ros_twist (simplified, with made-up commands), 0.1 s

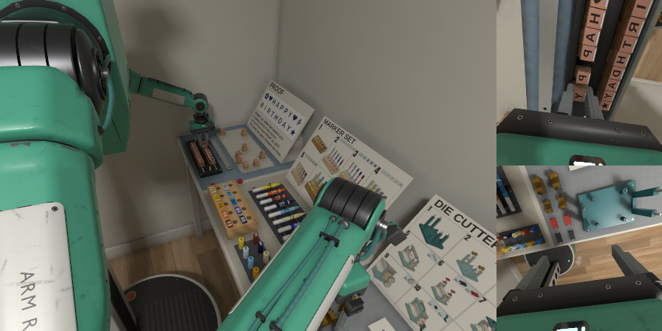R 405 -423 267, 0 0 -100, 0 -100 0, 110. L 380 524 31, -1 -1 -100, -100 -5 1, 19. Base. Camera 187 -626 740, 28 76 -59, 94 -34 1

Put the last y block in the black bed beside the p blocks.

right_twist: {linear: {x: 0.000, y: 0.000, z: 0.000}, angular: {x: 0.00, y: 0.00, z: 0.00}}
right_gripper: {position: 0.110}
left_twist: {linear: {x: -0.001, y: -0.002, z: -0.024}, angular: {x: 0.00, y: 0.00, z: 0.00}}
left_gripper: {position: 0.000}
cmd_vel: {linear: {x: 0.000, y: 0.000}, angular: {z: 0.00}}
